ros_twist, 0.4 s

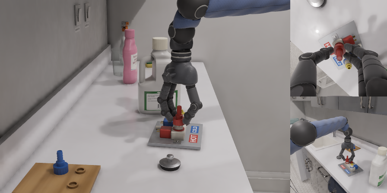R 749 -329 83, -1 0 -100, 92 -38 -1, 28, tips 0 -26 176, 15 25 178, -15 25 178. Base. Camera 506 693 469, 31 -90 -29, -94 -33 0

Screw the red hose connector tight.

twist: {linear: {x: -0.002, y: -0.001, z: -0.001}, angular: {x: -0.01, y: 0.00, z: 0.54}}
gripper: {position: 0.038}
thumb: {thumb_x: 0.000, thumb_y: -0.027, thumb_z: 0.003}
index: {index_x: 0.000, index_y: 0.023, index_z: 0.003}
middle: {middle_x: 0.000, middle_y: 0.023, middle_z: 0.003}
cmd_vel: {linear: {x: 0.000, y: 0.000}, angular: {z: 0.000}}
